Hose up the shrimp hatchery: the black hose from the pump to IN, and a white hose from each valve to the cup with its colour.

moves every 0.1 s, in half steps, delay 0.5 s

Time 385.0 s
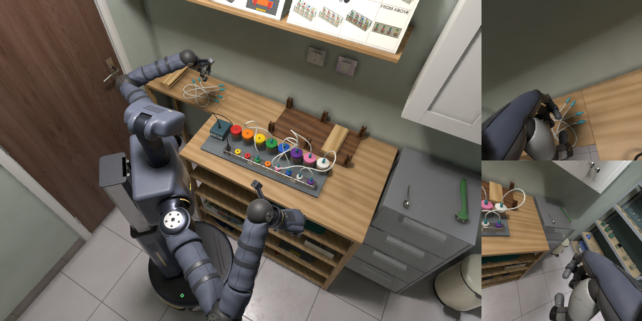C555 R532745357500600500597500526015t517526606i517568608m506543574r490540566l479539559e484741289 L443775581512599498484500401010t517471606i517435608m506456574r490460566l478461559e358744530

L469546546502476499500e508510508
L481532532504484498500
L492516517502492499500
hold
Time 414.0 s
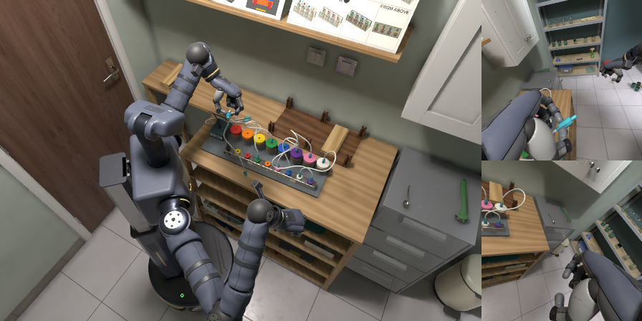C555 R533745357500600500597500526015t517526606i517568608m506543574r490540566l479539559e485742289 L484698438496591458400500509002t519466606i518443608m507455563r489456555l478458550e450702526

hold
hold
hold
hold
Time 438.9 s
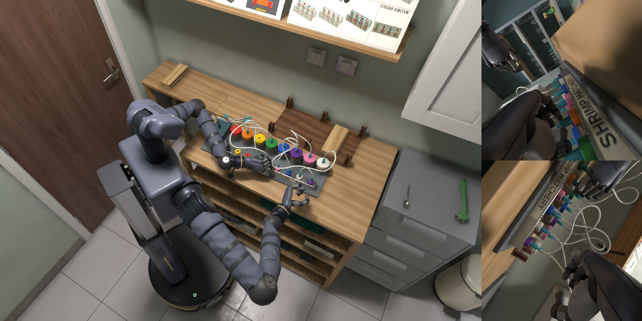C555 R563797420596504526474494596010t517529607i518565608m506544574r490541566l478540559e511761313 L525815477572517567432500573003t518466607i518441609m507457574r490460566l478461559e435778527

L496512501m500500497l501500498
L497516503m500500497r500500497l500500498
L498520504m500500497l500500498
L498524504500500503500
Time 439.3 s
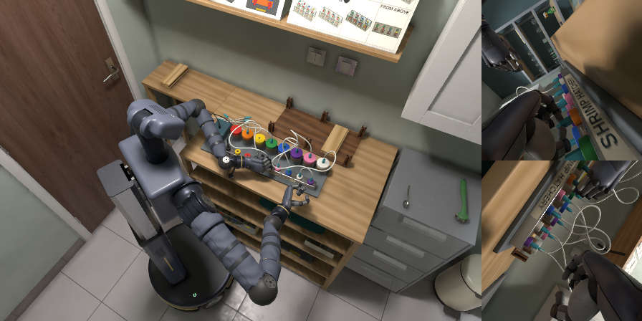C555 R563797420596504526474494596010t517529607i518565608m506544574r490541566l478540559e511761313 L525815477572517567432500573000t517464604i519443606m507457571r490460563l479461557e435778527

L497526505m500500497r500499497l500499498
L498530507
L498532507e500506497
L498530507t507477484i506524482m500499499r500499499l500499498
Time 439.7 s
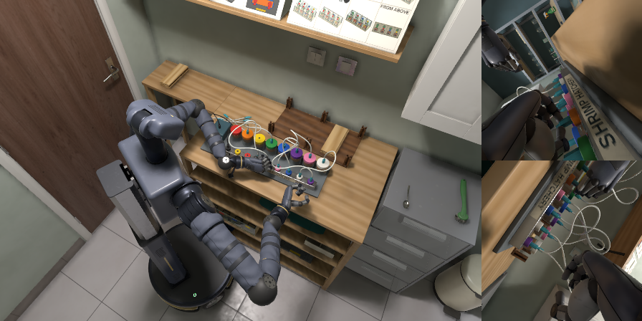C555 R563797420596504526474494596010t517529607i518565608m506544574r490541566l478540559e511761313 L525816477573517567432501573000t515463605i519442607m507457567r490460560l479460554e435779527

hold
L498528507
Lm500499499r499499499
L498524507t506484491i504517489r500499499
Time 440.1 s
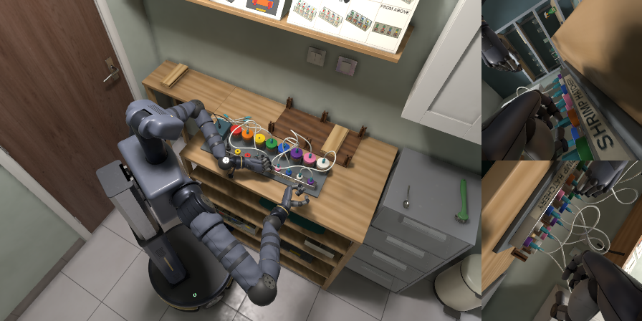C555 R563797420596504526474494596010t517529607i518565608m506544574r490541566l478540559e511761313 L525817477573517566432502574000t513463605i518442607m507457564r490459557l478459552e435779527

L498512504501500502500t502496498i501505498m500501500r501500500
L498502501500500500500t500501500i500499500m500501501r500501501
L500500503t500502500i500498500
L496500498t500503500i500498500
L481494489t501505500i500496500m500500501r500500501l500501501
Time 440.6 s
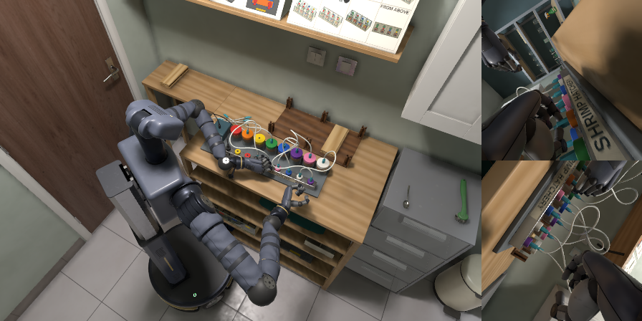C555 R563797420596504526474494596010t517529607i518565608m506544574r490541566l478540559e511761313 L525817477573517566432502574000t513463605i518442608m507455563r490457556l478458551e435779527

L462488479t503510501i499492499m500501505r500500502l501503503
L446482471t504511502m500500506r500501506l500501504e494504502
L437480466t505510502i499497500m500500506r500500504l500501503e496506501
L434476463t503502501m500500506r500500503l501500505e495512497
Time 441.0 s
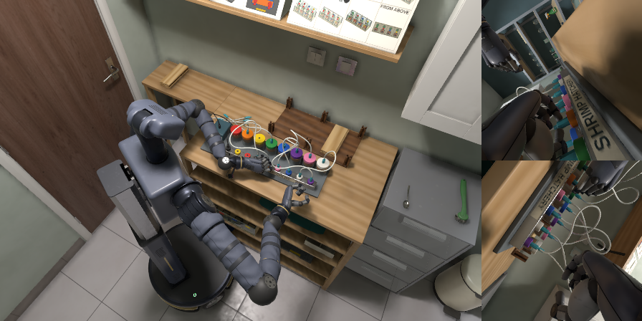C555 R563797420596504526474494596010t517529607i518565608m506544574r490541566l478540559e511761313 L524817477573517566432502574004t512466605i518438608m507456564r490458557l478458551e435779527

L433478462t501497500r500500502e497516493
L433476462r500500502l501500504e500518490
L438478465r500500502l500500502e503520487
L449482472r500500502
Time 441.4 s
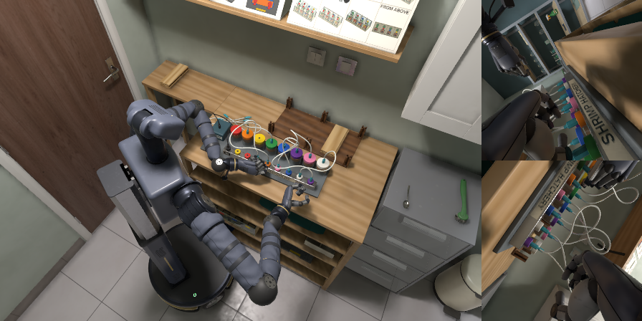C555 R563797420596504526474494596010t517529607i518565608m506544574r490541566l478540559e511761313 L515813471573517566433502574018t516477606i517431607m507456570r490459562l478460554e433780528

L465488479
L484494490r500501501
hold
L500500500
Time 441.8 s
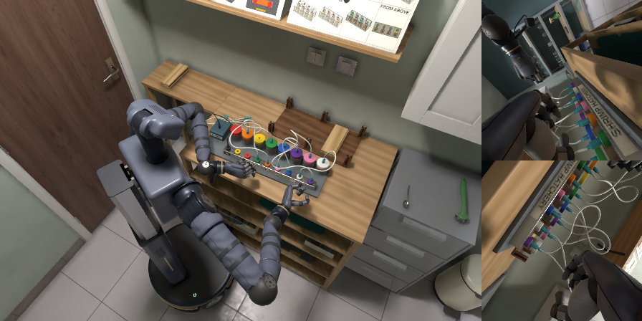C555 R563797420596504526474494596010t517529607i518565608m506544574r490541566l478540559e511761313 L499808462573517566433502574015t517474607i517432608m507457574r490459564l479461559e433784526

hold
L500498500497500503500t500499500i500501500
L506492498493504511500t500494498i501506498m500500499r500500499l500500499
L512484496485506520500t500498500i500501500m499500501r500500501l500501500
